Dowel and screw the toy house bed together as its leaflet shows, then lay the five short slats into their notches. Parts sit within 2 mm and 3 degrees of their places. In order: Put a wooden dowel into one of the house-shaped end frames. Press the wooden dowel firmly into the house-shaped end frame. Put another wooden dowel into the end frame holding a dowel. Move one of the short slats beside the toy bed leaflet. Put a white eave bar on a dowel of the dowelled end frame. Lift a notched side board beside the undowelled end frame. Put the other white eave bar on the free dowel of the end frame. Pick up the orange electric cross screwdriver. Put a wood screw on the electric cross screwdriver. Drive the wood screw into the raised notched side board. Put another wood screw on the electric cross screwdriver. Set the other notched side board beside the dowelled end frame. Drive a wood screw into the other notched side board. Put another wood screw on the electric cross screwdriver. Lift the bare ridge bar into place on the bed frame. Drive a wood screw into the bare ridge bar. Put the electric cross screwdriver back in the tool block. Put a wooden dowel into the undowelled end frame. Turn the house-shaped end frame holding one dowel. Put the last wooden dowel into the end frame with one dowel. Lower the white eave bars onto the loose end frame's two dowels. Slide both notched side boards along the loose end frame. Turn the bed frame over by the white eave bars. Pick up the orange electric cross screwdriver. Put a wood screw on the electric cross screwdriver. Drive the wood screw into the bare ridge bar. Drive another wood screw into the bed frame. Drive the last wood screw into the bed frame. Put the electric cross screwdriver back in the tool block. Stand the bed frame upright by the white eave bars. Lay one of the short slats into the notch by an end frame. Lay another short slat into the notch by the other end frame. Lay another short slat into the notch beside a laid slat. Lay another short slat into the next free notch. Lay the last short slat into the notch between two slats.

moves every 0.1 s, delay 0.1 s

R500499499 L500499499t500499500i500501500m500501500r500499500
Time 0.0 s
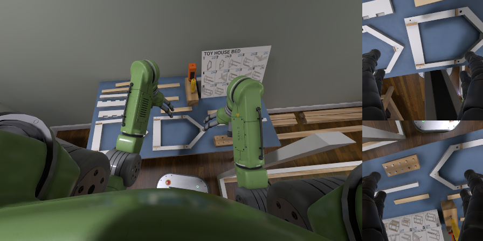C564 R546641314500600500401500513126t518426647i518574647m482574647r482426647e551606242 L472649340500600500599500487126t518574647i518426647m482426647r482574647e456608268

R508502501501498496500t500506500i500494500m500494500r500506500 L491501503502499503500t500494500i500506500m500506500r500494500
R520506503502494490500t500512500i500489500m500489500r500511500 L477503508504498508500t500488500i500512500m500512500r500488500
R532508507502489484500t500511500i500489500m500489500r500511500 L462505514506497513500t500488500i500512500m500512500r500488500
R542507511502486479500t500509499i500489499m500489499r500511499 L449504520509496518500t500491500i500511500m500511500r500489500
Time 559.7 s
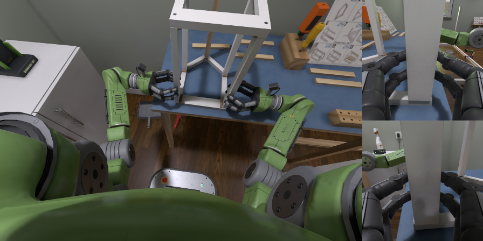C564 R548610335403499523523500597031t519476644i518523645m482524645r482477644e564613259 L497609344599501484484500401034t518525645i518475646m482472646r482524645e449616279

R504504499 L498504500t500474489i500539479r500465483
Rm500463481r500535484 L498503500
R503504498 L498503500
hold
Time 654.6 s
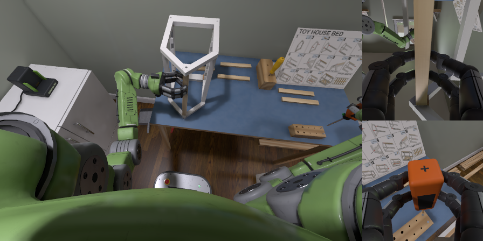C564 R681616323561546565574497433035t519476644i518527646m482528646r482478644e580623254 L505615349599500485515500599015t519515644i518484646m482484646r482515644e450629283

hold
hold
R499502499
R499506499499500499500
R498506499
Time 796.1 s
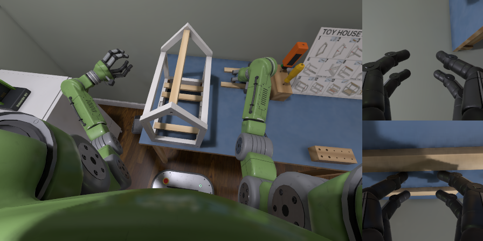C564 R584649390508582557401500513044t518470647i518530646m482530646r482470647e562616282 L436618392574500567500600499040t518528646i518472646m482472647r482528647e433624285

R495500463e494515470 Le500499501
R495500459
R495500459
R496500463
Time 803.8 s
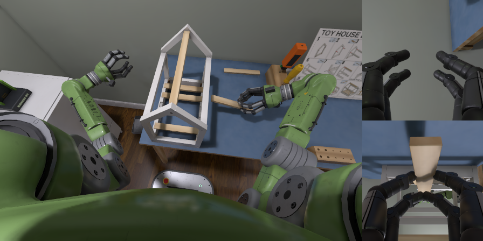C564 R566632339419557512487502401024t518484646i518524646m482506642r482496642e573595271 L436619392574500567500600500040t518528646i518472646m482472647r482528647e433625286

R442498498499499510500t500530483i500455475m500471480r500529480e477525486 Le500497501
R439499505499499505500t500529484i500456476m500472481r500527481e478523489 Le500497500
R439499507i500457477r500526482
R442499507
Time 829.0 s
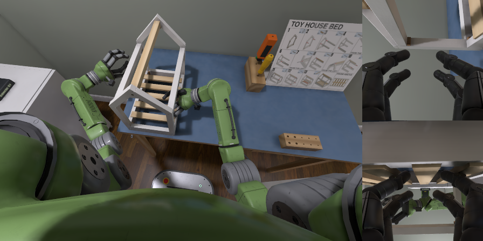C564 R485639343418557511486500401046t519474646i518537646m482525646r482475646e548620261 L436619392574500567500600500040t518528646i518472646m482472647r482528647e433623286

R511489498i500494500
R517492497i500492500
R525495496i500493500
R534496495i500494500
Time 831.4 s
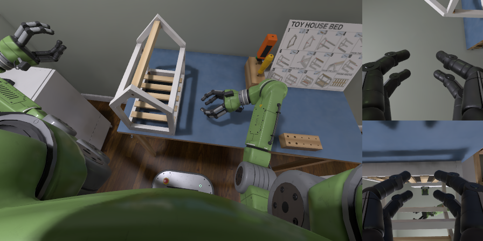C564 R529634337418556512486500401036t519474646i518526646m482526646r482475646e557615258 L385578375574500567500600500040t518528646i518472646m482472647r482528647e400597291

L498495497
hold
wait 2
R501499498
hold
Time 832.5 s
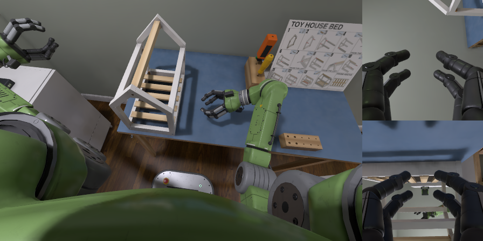C564 R529634337418556512486500401036t519474646i518526646m482526646r482475646e557615258 L384576374574500567500600500040t518528646i518472646m482472647r482528647e399597291

hold
hold
hold
hold
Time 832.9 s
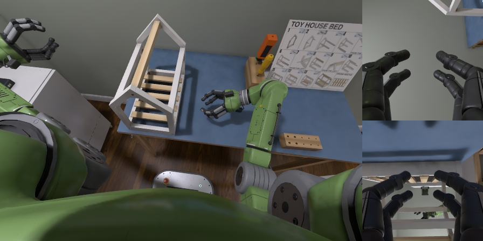C564 R529634337418556512486500401036t519474646i518526646m482526646r482475646e557615258 L384576374574500567500600500040t518528646i518472646m482472647r482528647e399597291

hold
hold
hold
hold
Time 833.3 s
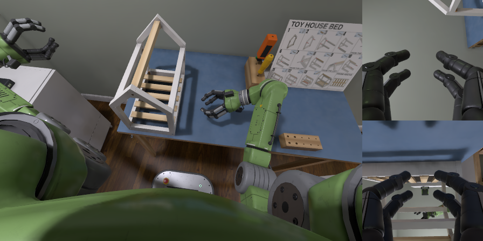C564 R529634337418556512486500401036t519474646i518526646m482526646r482475646e557615258 L384576374574500567500600500040t518528646i518472646m482472647r482528647e399597291

done
